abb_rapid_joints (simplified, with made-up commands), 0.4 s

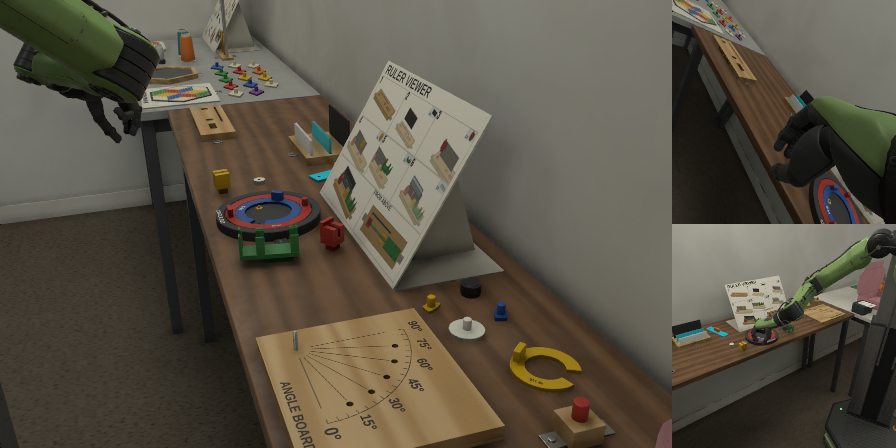R joints -8 51 99 -88 87, 386 -563 151, -1 -23 -97, 19 -96 22, 16, tips 15 31 124, 24 62 125, 6 62 126, -10 40 66. Torso joints 822. Base. Camera -873 5 548, 68 -60 -42, -67 -74 -2
MoveAbsJ [-7.8,50.7,98.8,-87.7,86.8], v10, fine, tool0;
g_MoveTo 15.8;
Set_thumb [15.1,31.4,124.5];
Set_index [24.2,62.3,125.1];
Set_middle [6.1,62.1,125.7];
Set_ring [-10.3,39.7,65.7];
Set_torso [822.3];
Set_base [0.0,0.0,0.0];

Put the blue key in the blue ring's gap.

MoveAbsJ [-7.3,50.3,98.3,-87.5,86.3], v150, fine, tool0;
g_MoveTo 16.0;
Set_thumb [15.1,31.6,124.5];
Set_index [24.2,61.8,125.0];
Set_middle [6.1,62.2,125.7];
Set_ring [-10.3,39.8,65.6];
Set_base [-84.3,-3.2,4.5];
